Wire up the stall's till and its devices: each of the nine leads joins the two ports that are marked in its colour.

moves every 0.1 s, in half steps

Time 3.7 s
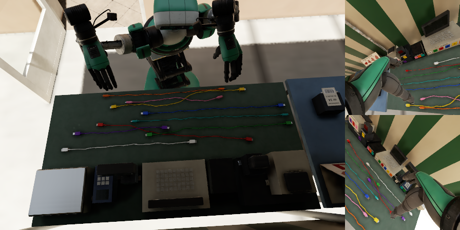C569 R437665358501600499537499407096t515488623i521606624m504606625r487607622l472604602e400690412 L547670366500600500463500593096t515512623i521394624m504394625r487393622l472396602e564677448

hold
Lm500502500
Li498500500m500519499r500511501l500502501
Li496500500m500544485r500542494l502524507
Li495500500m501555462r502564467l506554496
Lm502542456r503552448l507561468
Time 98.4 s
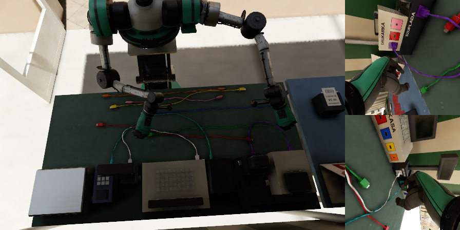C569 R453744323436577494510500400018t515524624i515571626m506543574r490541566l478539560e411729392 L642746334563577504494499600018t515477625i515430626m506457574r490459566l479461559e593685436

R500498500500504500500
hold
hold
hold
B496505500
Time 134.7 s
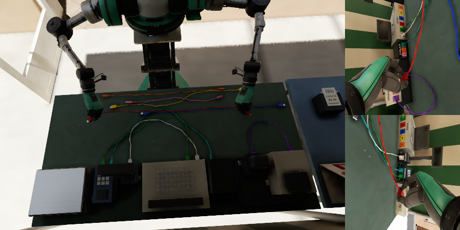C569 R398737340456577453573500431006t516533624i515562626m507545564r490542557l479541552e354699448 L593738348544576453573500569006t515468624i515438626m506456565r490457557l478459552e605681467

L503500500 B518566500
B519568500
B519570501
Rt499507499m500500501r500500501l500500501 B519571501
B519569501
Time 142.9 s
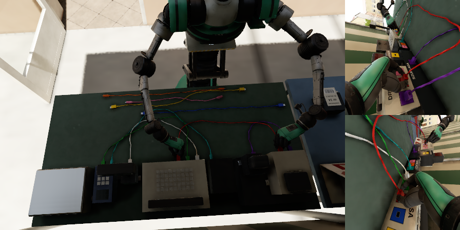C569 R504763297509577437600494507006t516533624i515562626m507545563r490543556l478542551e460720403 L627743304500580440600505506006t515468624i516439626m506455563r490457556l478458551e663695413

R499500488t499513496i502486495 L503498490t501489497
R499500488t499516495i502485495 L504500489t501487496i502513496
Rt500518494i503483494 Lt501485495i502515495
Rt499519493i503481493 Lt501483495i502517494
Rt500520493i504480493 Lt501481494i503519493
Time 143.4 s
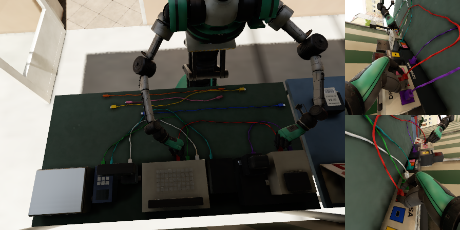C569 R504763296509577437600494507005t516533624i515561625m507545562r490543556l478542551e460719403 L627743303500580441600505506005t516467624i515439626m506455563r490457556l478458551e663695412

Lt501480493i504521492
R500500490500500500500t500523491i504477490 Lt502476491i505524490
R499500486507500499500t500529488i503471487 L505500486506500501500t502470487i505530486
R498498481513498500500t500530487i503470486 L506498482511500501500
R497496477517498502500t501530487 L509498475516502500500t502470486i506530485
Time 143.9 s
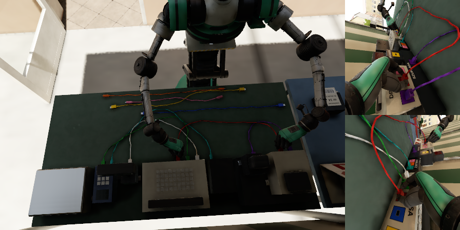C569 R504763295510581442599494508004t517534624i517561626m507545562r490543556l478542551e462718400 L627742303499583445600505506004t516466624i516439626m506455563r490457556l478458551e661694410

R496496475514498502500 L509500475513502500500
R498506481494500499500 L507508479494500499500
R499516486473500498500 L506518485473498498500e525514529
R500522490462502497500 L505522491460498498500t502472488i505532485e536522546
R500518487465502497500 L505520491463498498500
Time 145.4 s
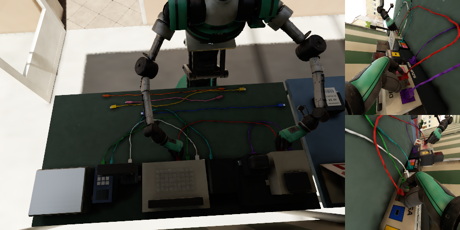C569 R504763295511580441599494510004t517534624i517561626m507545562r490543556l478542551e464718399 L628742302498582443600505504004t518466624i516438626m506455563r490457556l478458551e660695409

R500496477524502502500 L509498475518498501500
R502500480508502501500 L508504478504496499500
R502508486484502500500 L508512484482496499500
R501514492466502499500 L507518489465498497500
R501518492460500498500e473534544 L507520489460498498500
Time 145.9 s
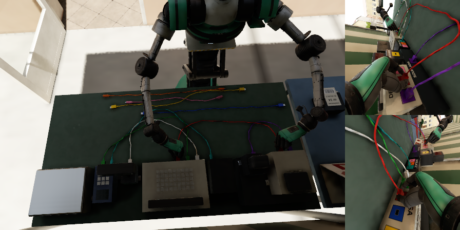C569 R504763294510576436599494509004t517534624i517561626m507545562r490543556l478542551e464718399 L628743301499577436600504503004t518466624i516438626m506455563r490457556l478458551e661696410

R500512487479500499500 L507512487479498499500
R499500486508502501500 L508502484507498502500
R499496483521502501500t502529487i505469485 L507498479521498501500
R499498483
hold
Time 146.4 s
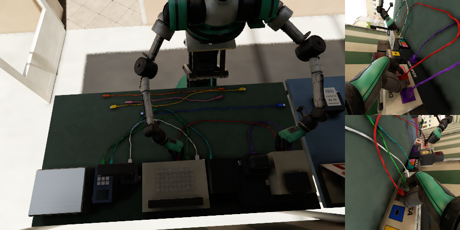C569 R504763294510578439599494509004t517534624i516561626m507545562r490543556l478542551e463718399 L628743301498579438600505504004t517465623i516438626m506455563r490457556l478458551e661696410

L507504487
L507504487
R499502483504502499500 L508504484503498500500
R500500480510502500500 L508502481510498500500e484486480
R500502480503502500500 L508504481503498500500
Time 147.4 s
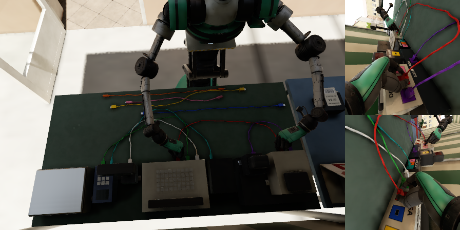C569 R504763294511579439599494510004t518534624i516561626m507545562r490543556l478542551e464718399 L628743301498579438600505503004t518465623i516438626m506455563r490457556l478458551e660696410

R499502493 L504502492
R500502497 L503502498
R501500502 L503500500
R501500504 L501500504
R502498506 L501498504
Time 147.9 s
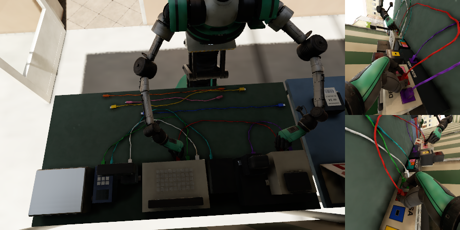C569 R504763295510578439599494509004t516534624i516561626m507545562r490543556l478542551e462718400 L628743301499579438600505504004t516466624i516438626m506455563r490457556l478458551e662695411

Rt503525490i505473488 L501498504
Rt502517494i503481493r500501499 Lt502479492i504525490r500500499
Rt503520493i504479492 Lt501487496i502516495m500500499l500500499
Rt503522492i504478491 Lt502485495i503518494
Rt501511497i501489497 Lt501492498i501509497m501500500
Rt499500500i499500500r500499500 Lt500499500i500501500m500500501r500500501l500500501
Rt500499500i500501500 Lt500501500i499499500
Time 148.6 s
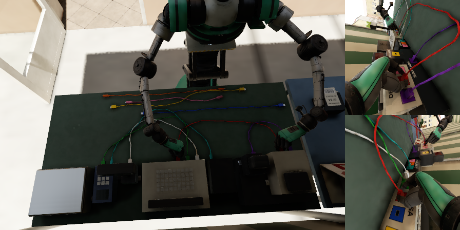C569 R504763295510578439599494509006t515532624i515562626m507545562r490543556l478542551e461718401 L628743302499578438600505504006t516467624i516437626m507455562r490457556l478458550e663695412

Rt500499500i500502500 Li500499500
Rt501499499i500502499 Lt500502499i500499499
Rt501498500i500503500 Lt500503499i500498499
Rt501493500i500507500m500500502r500499504l500500502 Lt500508500i500493499m500500502r500502503l500500501
Rt500493500m500499507l501498505 Lm500503505r500501504l501502505
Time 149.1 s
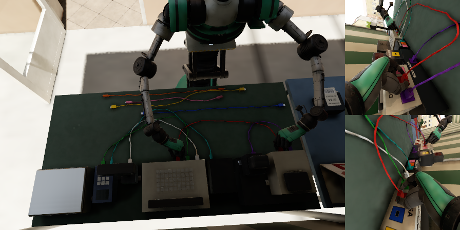C569 R504763295510578439599494509015t516526624i515568626m507545563r490542558l478542552e461718401 L628743302499579438600505504015t516473624i516431625m506455564r490458558l477458552e663695412

Rt499496500m499500507r500498507l501497506 Li500496500m500500506r500502506l501501503
Ri500501500m499500506l501499503 Lt499503501i499500500m500500506r500500504l501502505
Rm500499505r500500503l500500502 Lm500500506r500500503l501501504
R500500500r500500502l500500502 Lt499503501m500500502r500500502
R500498503m500499503r500500502 L501498502i500501500m500500502r500500502l500500502
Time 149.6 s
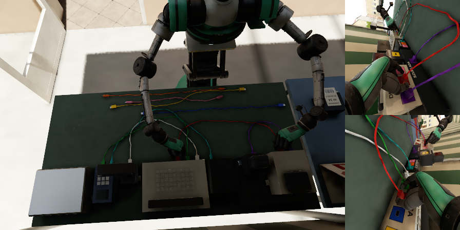C569 R504763295510578439599494509018t515524624i515570626m507543572r490541563l478540557e461718401 L627743302499579438600505504017t515475624i515429625m506456572r490459564l479461558e663695412

R501494504m500500502r500500502 L501494504m500500502l500500501
R500482516r500500502l501500501 L501482517r500501501
R500468533 L499470534t500502500r500501501
R497460551500506500500 L495460552500494500500t501500500
R498458562501514502500l500499501 L492458565500486500500
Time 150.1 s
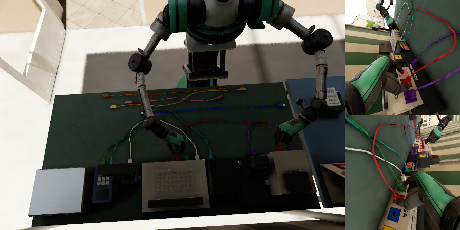C569 R504757303508579439600494506018t515524624i515570626m507543574r490541566l479540559e455718407 L627737310501578438600505507019t515477625i515430625m506456574r490460566l478461559e668693418

R498464562501524502500 L492466562500476500500e544462562
R499472551500532503500 L494476551502468499500t500499500
R495478539501538502500 L499486541502462499500
R490480533501540502500 L506492536502460499500
R482482529500540500500 L513496533500458500500
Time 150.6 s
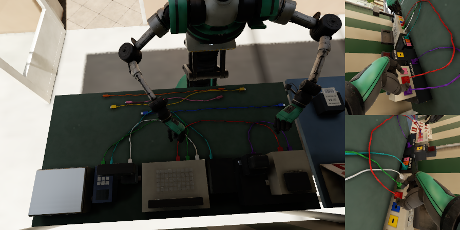C569 R501750314488579440597496476018t515524624i515570626m507543574r490540566l479539560e442713419 L628732322520579442593503536018t515476625i515430625m506456574r490460566l478461559e676685431

R475484527500540500500 L521500530500458500500
R469486519500542500500 L525506526502458499500
R464488513500542503500 L529512518502458499500
R462492510500542503500 L531514511499458498500
R461494505500542503500 L533518510499458498500
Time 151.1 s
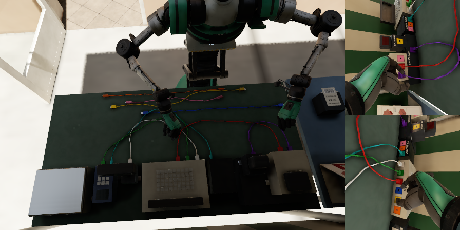C569 R492747319467578447583497444018t515524624i515570626m507543574r490540566l479539560e439712425 L636734327540578453574502567018t515476625i515430625m506456574r490460566l478461559e678684437

R460496504501542502500 L533516510500458497500
R460496504501540502500 L533516510502458499500
R460494504500540503500 L532516508502458499500
R462494504501540504500 L533518510500458497500
R461494502501542504500 L533518510500460497500
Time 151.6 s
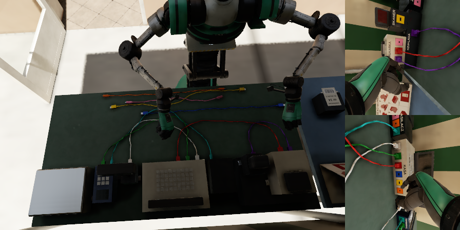C569 R481746320450578463558499418018t515524624i515570626m507543574r490540566l479539560e441716425 L645739331556578471545501589018t515476625i515430625m506456574r490460566l478461559e677687435

R458494502500542503500 L533518510499460498500
R460494504501542502500 L533518507500458500500
R460494504501540502500 L532518508502458499500
R460494504500540503500 L535518509500460497500e488504471
R458496502500540503500e515506480 L535518509500460497500e489506476
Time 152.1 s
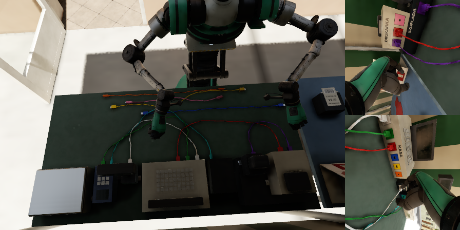C569 R471745322440578482528499404018t515524624i515570626m507543574r490541566l479539560e445720422 L653743333563578491514500599018t515476625i515430625m506456574r490460566l478461559e675690430

R464496503500536503500 L532514508500464497500
R470494501500530503500 L523512507502470499500
R481498502501518502500 L515508503502482499500
R491498502501508502500 L506504501500492500500
hold
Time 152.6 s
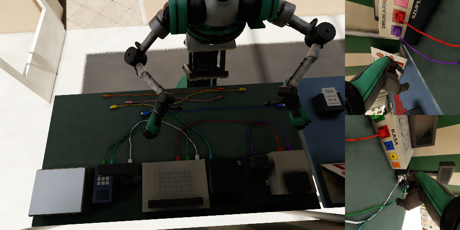C569 R464744323436577496507500400018t515524624i515570626m507543574r490541566l479539560e447721419 L658746335564577505492500600018t515476625i515430625m506456574r490460566l478461559e673691426

hold
hold
B496500500
B485499500
B469499500
R499494508 B454498500
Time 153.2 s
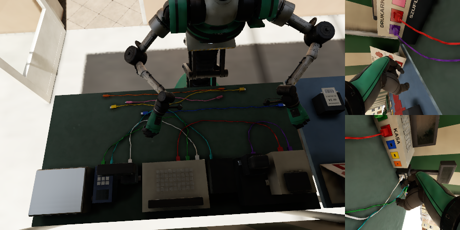C569 R464746326436577496507501400018t515524624i515570626m507543574r490541566l479539560e447721424 L658747339564577506492499600018t515476625i515430625m506456574r490460566l478461559e672691432

B444498500
B438497501
B438497501
B442497500
B451498500
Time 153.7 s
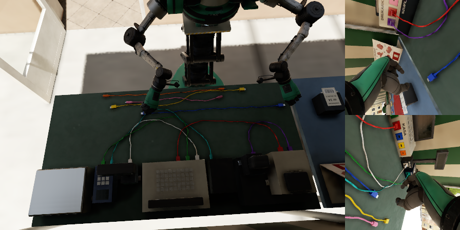C569 R460744358436577495507500400018t515524624i515570626m507543574r490541566l479539560e443721454 L654746371564577505492500600018t515476625i515430625m506456574r490460566l478461559e669691462

B463499500
L502502496 B479499500
hold
hold
hold
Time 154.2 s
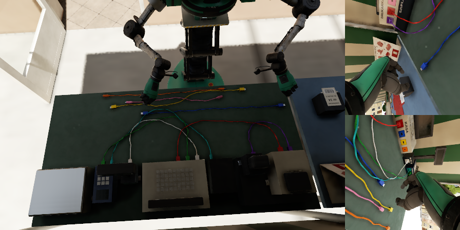C569 R459744368436577495507500400018t515524624i515570626m507543574r490541566l479539560e442721464 L653746381564577505492500600018t515476625i515430625m506456574r490460566l478461559e668691472

hold
hold
hold
hold
hold
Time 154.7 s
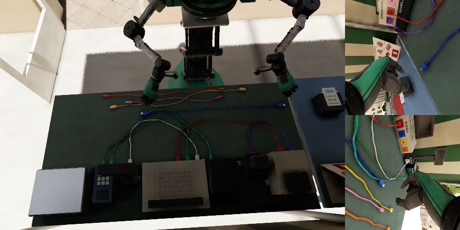C569 R459744368436577496507500400018t515524624i515570626m507543574r490541566l479539560e442721464 L653746381564577505492500600018t515476625i515430625m506456574r490460566l478461559e668691472

hold
hold
R491518492 L500508497
R482540481 L500522490
R471566467 L498540481500502500500
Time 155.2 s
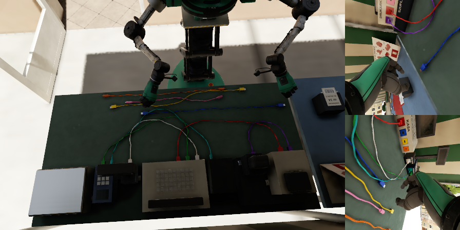C569 R457748366436577496507500400018t515524624i515570626m507543574r490541566l479539560e443721464 L653748380564577505492500600018t515476625i515430625m506456574r490460566l478461559e667692471

R468580459500502500500 L497552474
R471590467 L499566470
R483590478 L499574473500502500500
R503572490 L498574481
R522546498 L498566491499502498500
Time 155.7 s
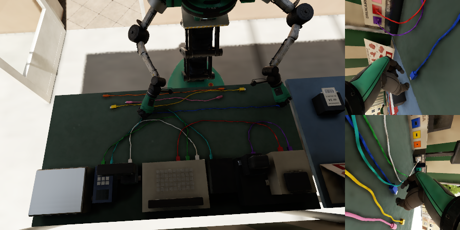C569 R452769359436577497506501400018t515524624i515570626m507543574r490541566l479539560e448726463 L652764373564577505493500600018t515476625i515430625m506456574r490460566l478461559e662699466

R532522503 L500548497
R534508504 L502530499
R531506504 L500518500
R522506503500500500500t500499500 L500512500
R513504500 Le500494497
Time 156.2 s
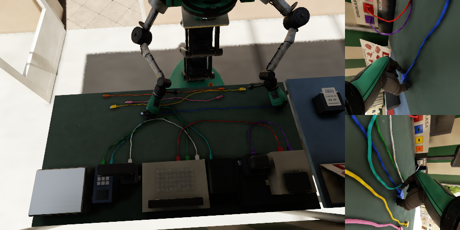C569 R459771359436576496506499400018t514524624i514570626m507543574r490541566l479539560e452729462 L652772373564576504494500600018t514476625i515430625m506456574r490460566l478461559e660703464

Rt501499500 Lt501501500
R503504500i501500499
Lt502501500
Rt501503500i500496500 Lt502496500i500503500
R501504502t501505500i500497500 Lt501494500i500505500
hold
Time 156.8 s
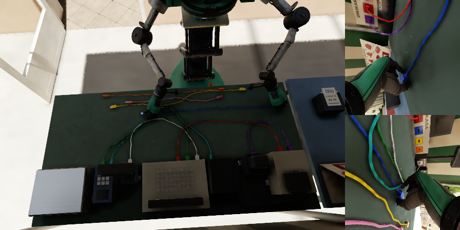C569 R460772359436576496506499400017t514524624i514570625m507543574r490541566l479539560e452729462 L652772373564576504494500600016t514475625i515431626m506456574r490460566l478461559e660702464

Rt501505500i501494500 Lt501494500i500506500
Rt501504500i501495500 L500504500t502495500i501506500
Rt501504500i501494500 Lt502495500i501507500
Rt501504500i501493500 Lt501494500i501508500
Rt501504500i501493500 Lt501494500i501509499
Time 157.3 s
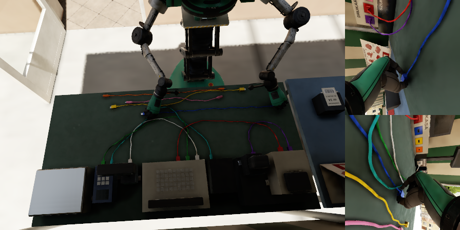C569 R460771359436576495506499400011t514530624i514568626m507543574r490541566l479539560e452729462 L652772373565576503494501600007t514468625i515436627m506456574r490460566l478461559e660702464

Rt501504500i501492499 Lt501498499i501506498
Rt500504500i501490499 Lt502493497i502511496m500500499r500500499
Rt500504500i501490499 Lt502488496i503515495m500500497r500500497l501500497
Rt501501500i501494499 Lt502484495i503517494
Rt501508498i502487497m500500499r500500499l500501499 Lm500500497r500500497
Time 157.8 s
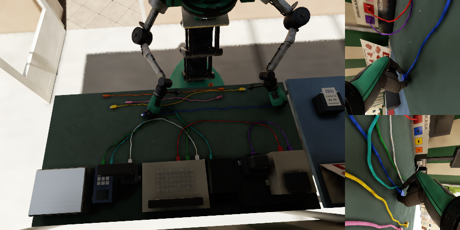C569 R460771359436576495506499400006t515533625i515564627m507543574r490541566l479539560e452729462 L653772373565576503494501600005t514467624i515438626m506456572r490460563l479461557e660702464

Rt502514495i503482494m500500497r500500497l501500497 Lm500500497r500500497l501500498
R498506504t502517494i504479493 Lm500500497l500500498
Rm500500497r500500497l501501497 Lm500500497r500500497l500500498
R499506506m500500497r500500497l501501497 Lm500500497l500500498
Rm500500497r500500497 Lm500500497r500499497l500499498
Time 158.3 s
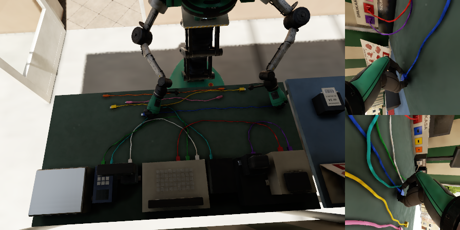C569 R460771359436576495506499400004t515535624i516563627m507544571r490540563l479540556e452729462 L653772373565576503494501600005t514467624i515438626m507456568r490460560l479461554e660702464

Rm500500497r500500497l500500498
Lm500500497l500499498
Rm500500497r500500497l500500498 Lr499499498
hold
R500504503m500500497r500501498l500501498 L500502500501502502500
R500488503502498499500 L500486503m500499499r500498499l500499499
